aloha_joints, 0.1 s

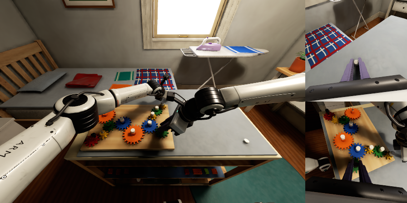R joints 105 48 -115 129 -107 47 32, 411 -79 77, 28 40 -87, 82 -57 1, 19. L joints 80 -11 -102 41 -104 33 22, 678 -167 29, 54 -44 -72, -64 -77 0, 19. Torso joints 318. Base. Camera 151 -8 491, 73 -8 -68, -10 -99 0
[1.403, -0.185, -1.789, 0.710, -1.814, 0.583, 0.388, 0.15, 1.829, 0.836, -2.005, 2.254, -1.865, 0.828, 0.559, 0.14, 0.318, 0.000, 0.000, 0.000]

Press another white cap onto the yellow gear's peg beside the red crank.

[1.406, -0.183, -1.790, 0.716, -1.816, 0.585, 0.394, 0.00, 1.841, 0.837, -1.997, 2.257, -1.840, 0.845, 0.553, 0.00, 0.317, 0.000, 0.000, 0.000]
